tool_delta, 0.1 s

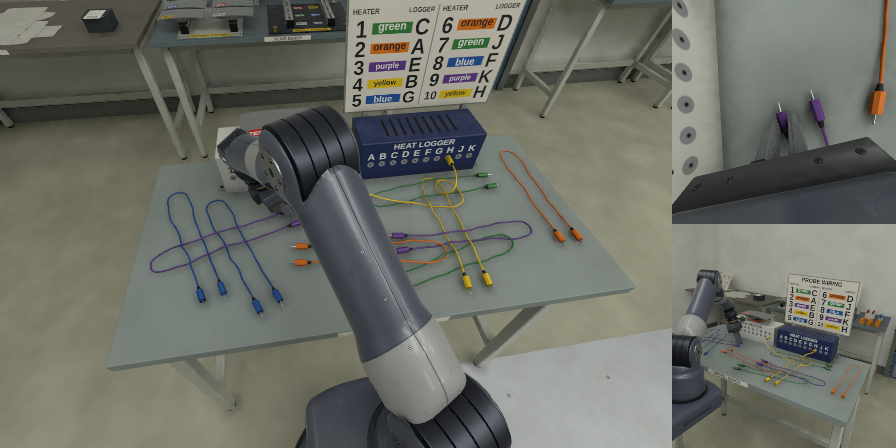R -119 630 572, 32 94 14, 40 0 -91, 14. Base. Head -9 50. Camera 648, 1 77 64, 100 -1 0

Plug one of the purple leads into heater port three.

R501500497500500500486 B500500500
